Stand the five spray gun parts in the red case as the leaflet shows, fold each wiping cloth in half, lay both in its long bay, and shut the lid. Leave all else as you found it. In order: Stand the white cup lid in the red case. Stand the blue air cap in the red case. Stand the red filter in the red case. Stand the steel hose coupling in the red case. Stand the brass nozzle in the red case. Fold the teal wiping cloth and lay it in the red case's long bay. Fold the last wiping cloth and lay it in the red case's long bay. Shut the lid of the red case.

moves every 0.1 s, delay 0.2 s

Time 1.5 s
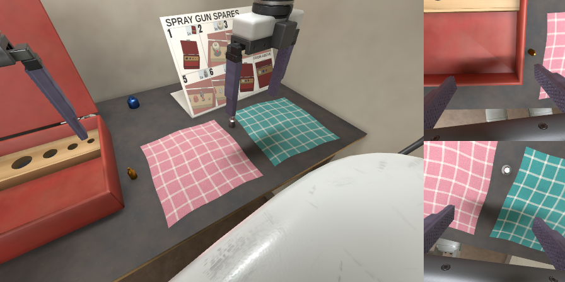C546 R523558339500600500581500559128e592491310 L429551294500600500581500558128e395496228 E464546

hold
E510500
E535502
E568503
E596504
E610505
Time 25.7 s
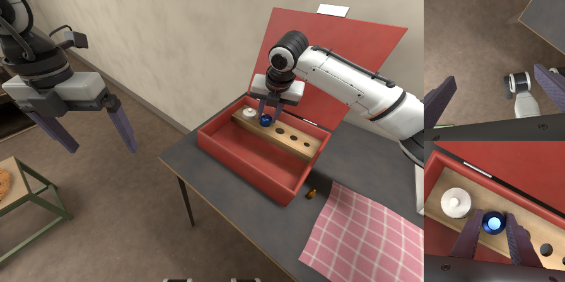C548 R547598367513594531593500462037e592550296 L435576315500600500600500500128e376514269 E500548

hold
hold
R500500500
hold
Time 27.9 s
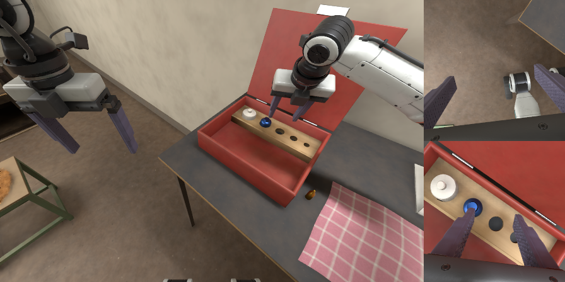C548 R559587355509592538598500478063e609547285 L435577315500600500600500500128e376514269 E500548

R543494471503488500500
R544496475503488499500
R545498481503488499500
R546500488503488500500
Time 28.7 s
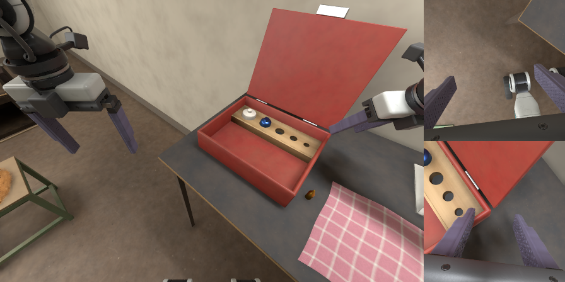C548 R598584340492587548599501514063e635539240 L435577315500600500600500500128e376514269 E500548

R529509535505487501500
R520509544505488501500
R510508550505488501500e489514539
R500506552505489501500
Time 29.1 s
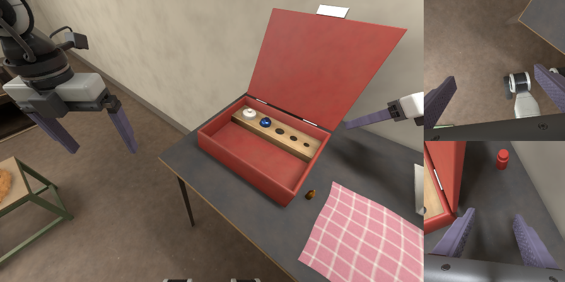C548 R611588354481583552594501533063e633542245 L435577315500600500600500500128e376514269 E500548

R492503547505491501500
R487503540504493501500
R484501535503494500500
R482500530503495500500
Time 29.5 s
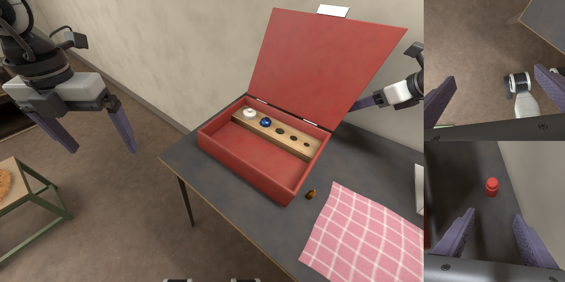C548 R610590372472580553589501545063e628546259 L435576315500600500600500500128e376514269 E500548

R482498526502496500500
R482498523502497500500
R483498521502497500500
R486499517501498501500
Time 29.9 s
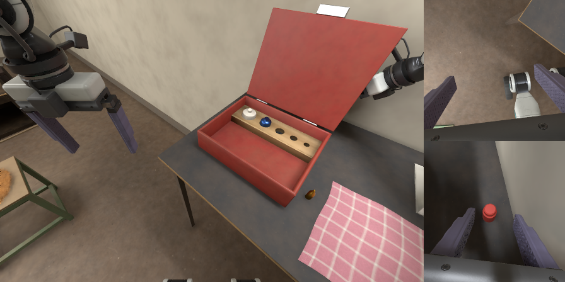C548 R602590386467577554585500553063e618548275 L435576315500600500600500500128e376514269 E500548

R492499510501499501500
R497499503
hold
hold
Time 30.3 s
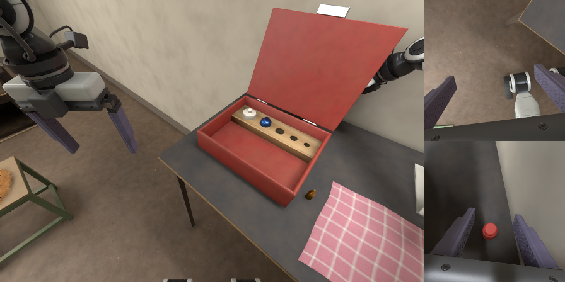C548 R598589390465576554584500555063e614548280 L435576315500600500600500500128e376514269 E500548

R499511500500500500488
R498521499
R498526499
R499526500
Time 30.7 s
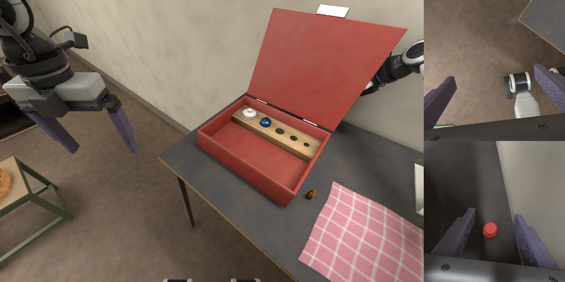C548 R598592390465576554584500554063e614549280 L435576315500600500600500500128e376514269 E500548

R499524500
R499520500
R500512500
R500504500
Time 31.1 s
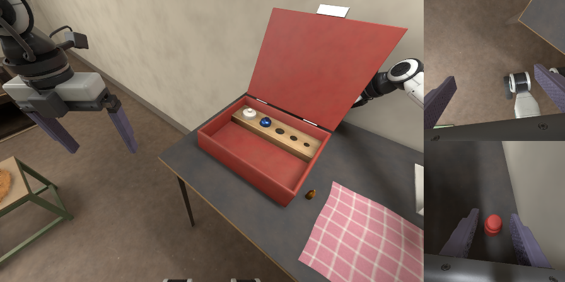C548 R597604390465576554584500555051e613554279 L435576315500600500600500500128e376514269 E500548

hold
R500500499500500499475
hold
R500500500
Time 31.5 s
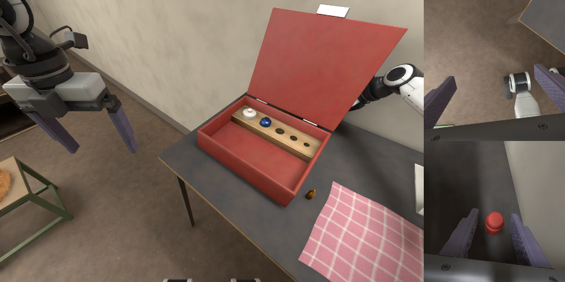C548 R597605390465576554584500555051e613555279 L435576315500600500600500500128e376514269 E500548

hold
hold
hold
hold
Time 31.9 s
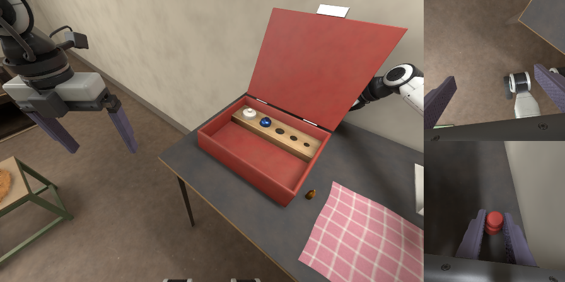C548 R597605390465577554584499555028e613555279 L435576315500600500600500500128e376514269 E500548

hold
R504492496500501500500e506495496
R508485491e512491490
R515485483500502501500
R519488476500504501500
R521489469500505501500
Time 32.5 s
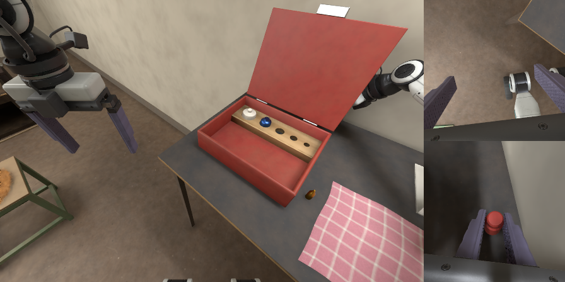C548 R601600386466576555585500553028e618552274 L435576315500600500600500500128e376514269 E500548

R518488464500504500500
R513486460500505500500
R507485457499506500500
R501484454499507500500
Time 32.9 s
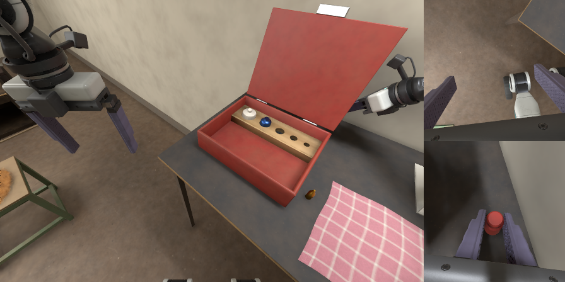C548 R608595371471576558589499546028e629549257 L435576315500600500600500500128e376514269 E500548

R494482453498507500500
R488481454498508500500
R482481457498508500500
R473481464499508500500
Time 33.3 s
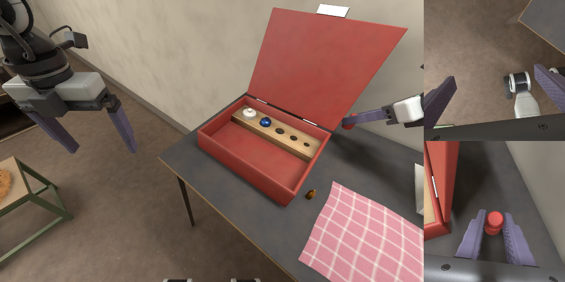C548 R606587351478577559594499535028e635538237 L435576315500600500600500500128e376514269 E500548

R464482473499509500500
R456486487499509501500
R452491500499509501500
R451499512500508500500e494524548
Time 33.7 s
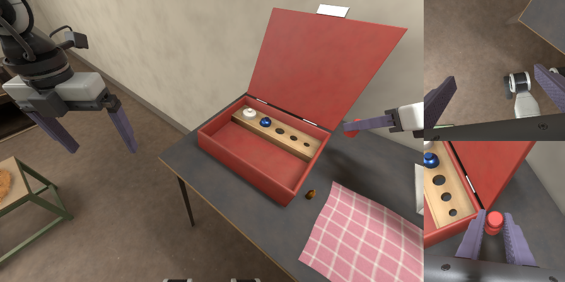C547 R592580339487578561598499522028e636535232 L435576315500600500600500500128e376514269 E500548

R453506520501508500500
R456513525501508501500
R460518526501508501500
R466519525501508500500
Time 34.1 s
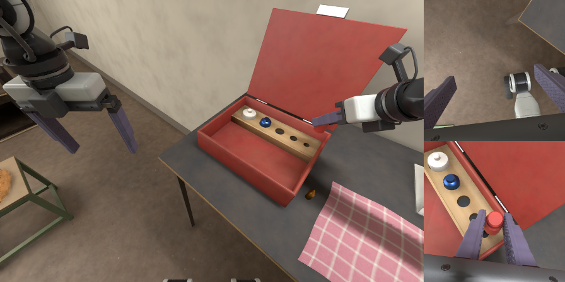C548 R572582346494578563600500510028e630546255 L435577315500600500600500500128e376514269 E500548

R471519522501507500500
R478517517501506500500
R485514512501505500500
R492508507
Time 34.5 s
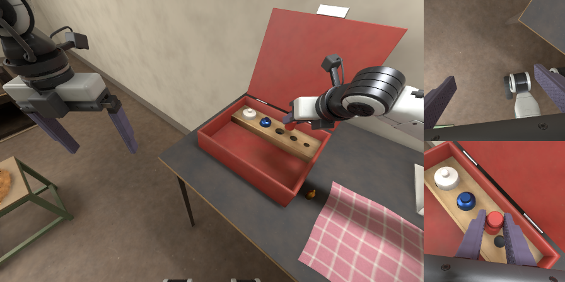C548 R559590356501577564600500499028e619555272 L435577315500600500600500500128e376514269 E500548

R497503502
hold
hold
hold
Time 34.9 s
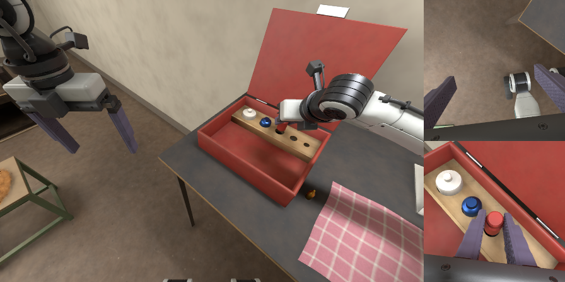C548 R557593358503577564600500496028e616557274 L435577315500600500600500500128e376514269 E500548

hold
R501504501
R501508501
R501509500
R500508500
R500508500
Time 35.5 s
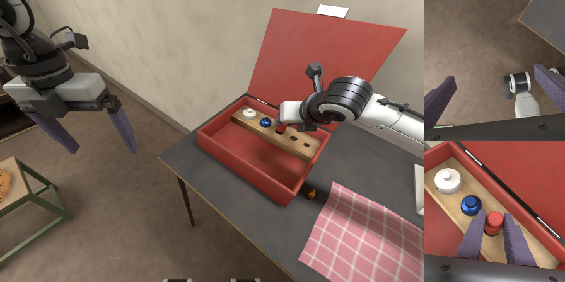C548 R557594358502577564600500496028e616558274 L435577315500600500600500500128e376514269 E500548

R499508500
R500507500
R500507500
hold
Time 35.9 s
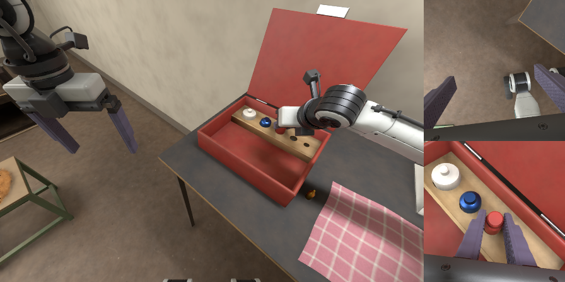C548 R557598358503577564600500496028e616559273 L435577315500600500600500500128e376514269 E500548

hold
hold
R500500500500500500508
hold
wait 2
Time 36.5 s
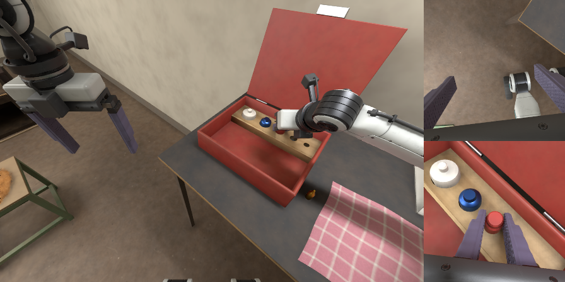C548 R557600358502577564600500496028e617560272 L435577315500600500600500500128e376514269 E500548

hold
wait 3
R500490500
R501479499e501489504
R504473493498498500500
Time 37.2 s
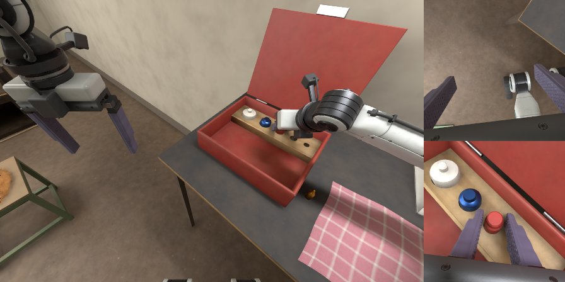C548 R557600358502577564600500496036e617560272 L435577315500600500600500500128e376514269 E500548

R511473485496495500520
R519478475495493500500
R525486466494492500500
R529492461493491500500
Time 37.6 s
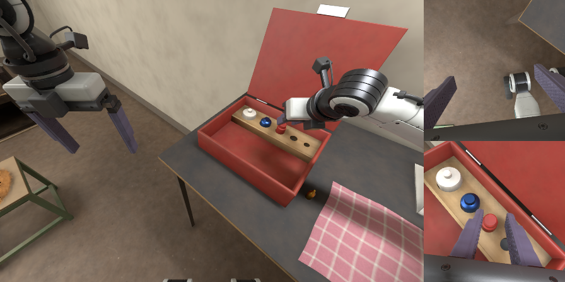C548 R559589354500578562600500500036e619554271 L435577315500600500600500500128e376514269 E500548

R531494459493491499500
R532496458493491499500
R533499458492491499500
R534501458492492499500
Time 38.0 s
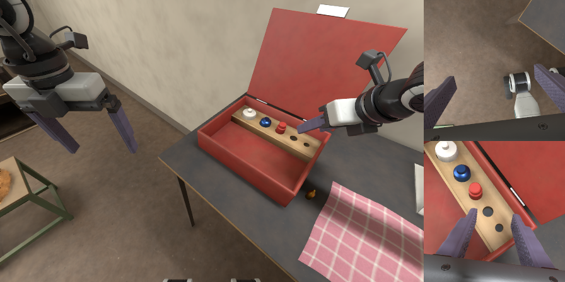C548 R571584338493584554599500513056e631545253 L435577315500600500600500500128e376514269 E500548

R533502458493492498500
R532503457494491498500
R533504457493491498500e495474446
R533504457493492498500
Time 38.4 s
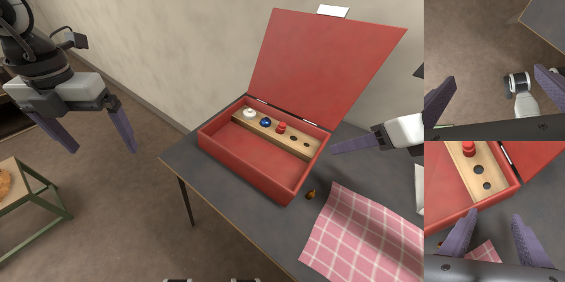C548 R585584320489589544597500525056e636533229 L435577315500600500600500500128e376514269 E500548

R532505457494492498500
R531505456494492498500
R531505455494492497500
R531505455494492497500
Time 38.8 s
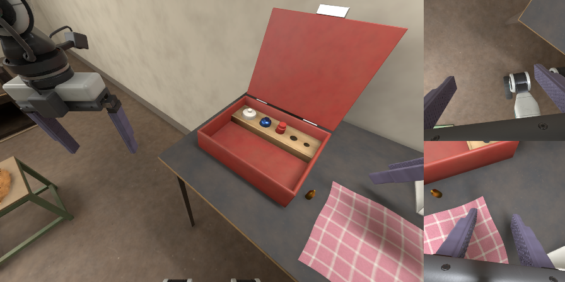C548 R599586301486593535593500538056e632522206 L435577315500600500600500500128e376514269 E500548

R530504455494492497500e482495467
R530504455494492497500
R531505456495492496500
R530505456495492496500
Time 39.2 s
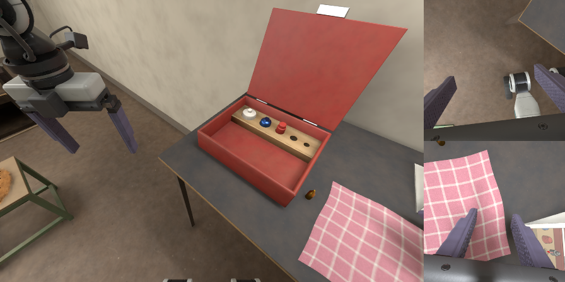C548 R614588279486596524587500549056e621517186 L435577315500600500600500500128e376514269 E500548

R529504457495492497500
R523503466495494497500
R517503476497496497500
R509502488498498498500
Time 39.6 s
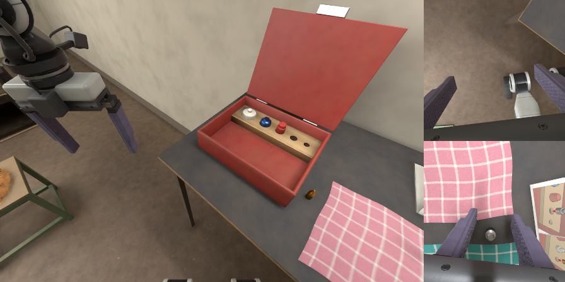C548 R626590262488598517581500558056e615516178 L435576315500600500600500500128e376514269 E500548

R503500496
R500500500
hold
R500502501500500500488
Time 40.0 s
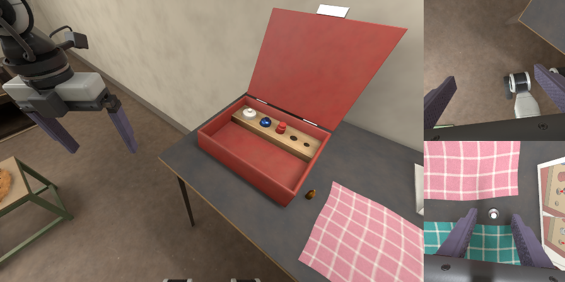C548 R630591256489598514579500561056e613515176 L435576315500600500600500500128e376514269 E500548

R500510501
R500519500
R500524500500499500500
R500526500
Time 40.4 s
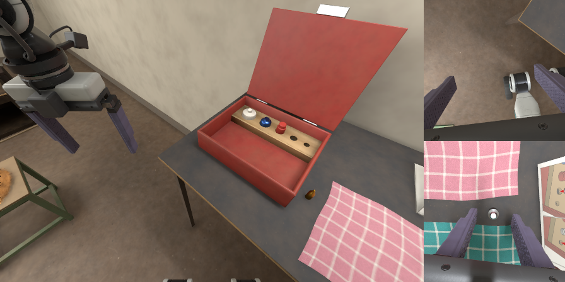C548 R630594256489598514579500561056e613516176 L435576315500600500600500500128e376514269 E500548

R500524500
R500520500
R500511500
R500504500
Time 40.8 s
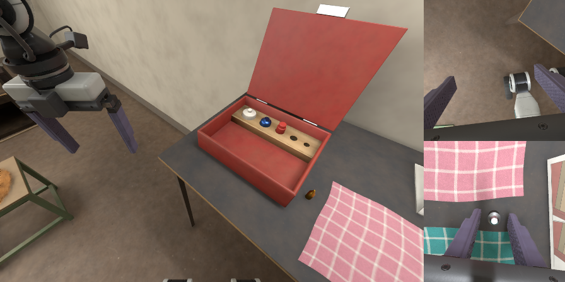C548 R630604256489598514579500562044e615517178 L435576315500600500600500500128e376514269 E500548

R500500500
R500500500500500500475
hold
hold
hold
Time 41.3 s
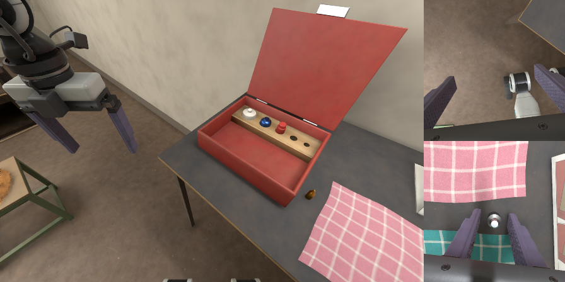C548 R630606256489598514579500562044e615517178 L435576315500600500600500500128e376514269 E500548

hold
hold
hold
hold
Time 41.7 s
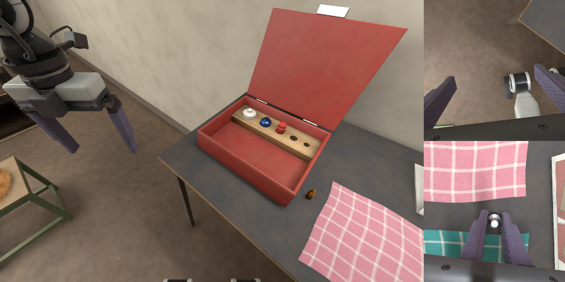C548 R630606256489598514579500562021e615517178 L435576315500600500600500500128e376514269 E500548

R497491504500502500500
R493483510500503500500e502500503
R484481523500506500500e508500510
R476483535500508500500e515499519
R471484540500509500500e519499527
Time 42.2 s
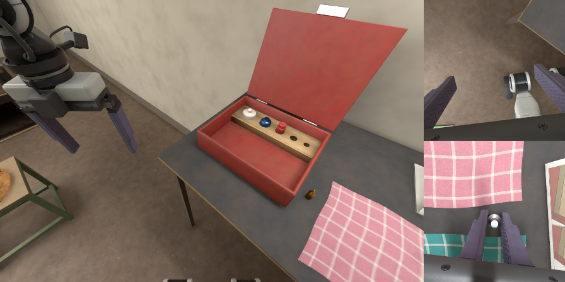C547 R627601261490598514582500558021e617517180 L435576315500600500600500500128e376514269 E500548

R470485541500509500500e522503532
R470485541500509501500
R470485542500508501500
R470486542501508500500
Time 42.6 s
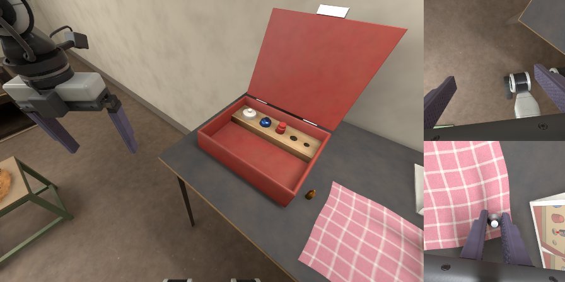C548 R614594279492599515589500546021e626518194 L435577315500600500600500500128e376514269 E500548

R470486542501509500500
R471486541501509501500
R471487542501508501500
R470487542500508501500
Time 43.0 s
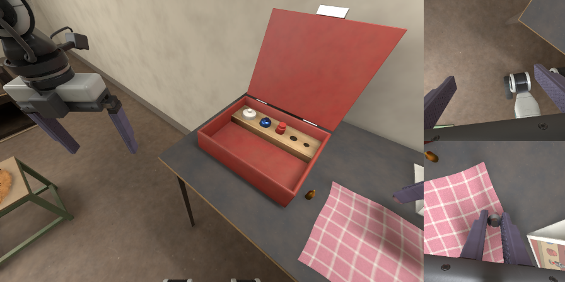C548 R603589295494598516593500536021e633523210 L435577315500600500600500500128e376514269 E500548

R470487542500508500500
R470488542501508500500
R469490542501508500500e481522565
R469494543500508500500e476513561
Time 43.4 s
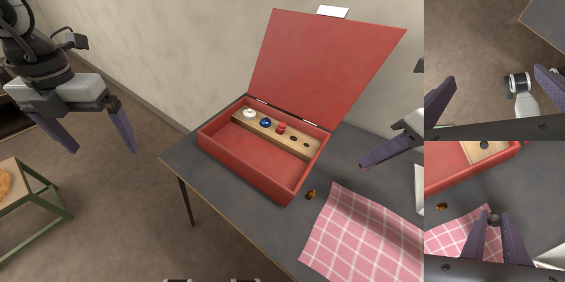C548 R588582315496598517597500523021e633541246 L435577315500600500600500500128e376514269 E500548

R469498543500508500500e475506552
R469506542501509500500e474503544
R472514540501509500500e474505537
R477521535501508500500e477506529
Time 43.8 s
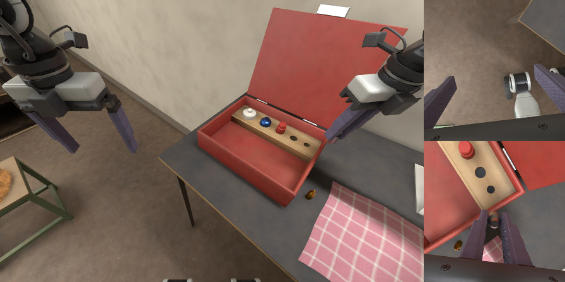C548 R575582334498599517599500510021e622545270 L435577315500600500600500500128e376514269 E500548

R482524528501507500500
R487522521501506500500
R491520514501505501500
R495512507
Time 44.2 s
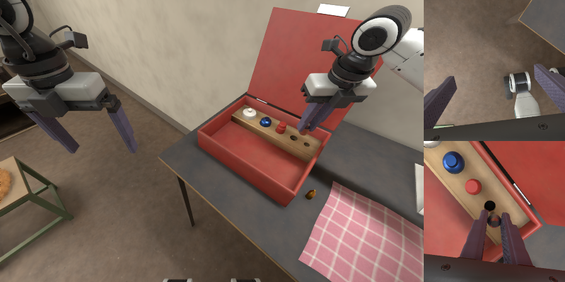C548 R567590346501599517600499499021e613547281 L435576315500600500600500500128e376514269 E500548

hold
R500500500
hold
hold
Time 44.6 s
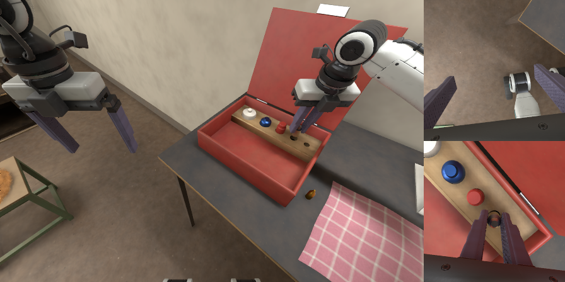C548 R566593348500598518600500497021e612549282 L435576315500600500600500500128e376514269 E500548

R501504499
R501508499
R501509499
R501508500
R500508500
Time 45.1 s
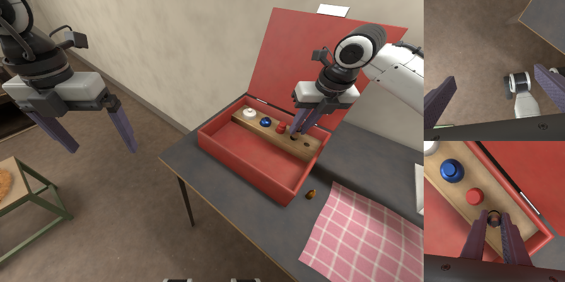C548 R566595348500598518600500497021e613550281 L435576315500600500600500500128e376514269 E500548

R500508500
R500508500
R500507500
R500504500
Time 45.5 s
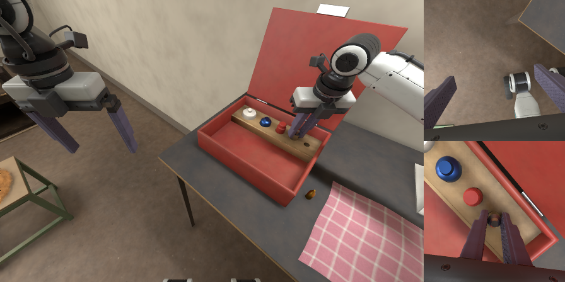C548 R566599348500598518600500497021e613551280 L435576315500600500600500500128e376514269 E500548

hold
R500500500
hold
R500500500500500500508
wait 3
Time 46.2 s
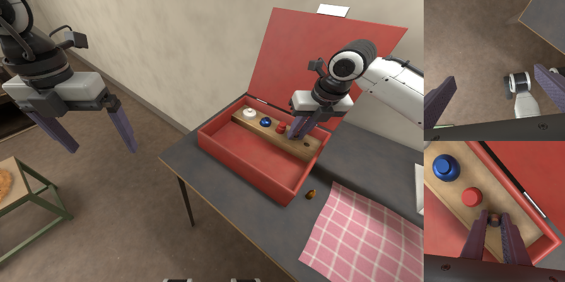C548 R566601348500598518600500497021e613552280 L435576315500600500600500500128e376514269 E500548

hold
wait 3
R500490500
R500479499
R499475497500498500500
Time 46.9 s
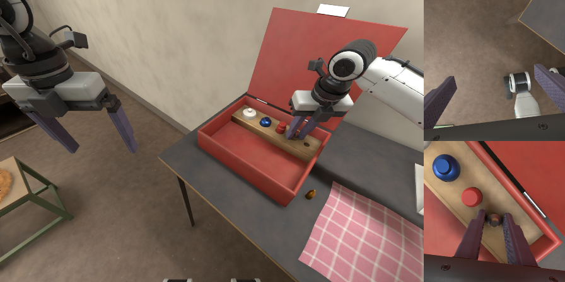C548 R566601348500598518600500497029e613552280 L435576315500600500600500500128e376514269 E500548

R499476492500495500521
R499479484500490499500
R499483475499486500500
R499487468499484500500
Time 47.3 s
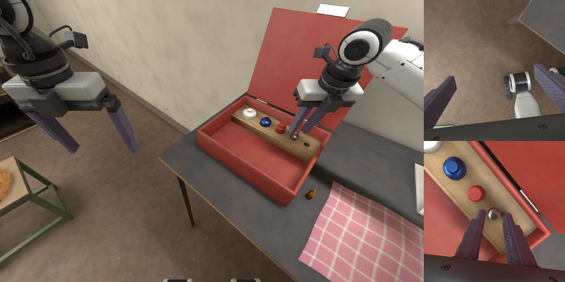C548 R566591346500598518600500500029e613549280 L435576315500600500600500500128e376514269 E500548

R498490464500483500500
R499493460500482500500
R500495459499482500500
R500498459499482500500e517493474
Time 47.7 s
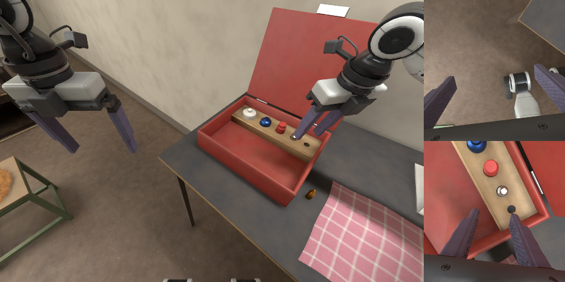C548 R565584331495598518596500526050e621546271 L435576315500600500600500500128e376514269 E500548

R499502459499481500500
R498507459499481500500
R498512461499482500500
R496515469499486500500
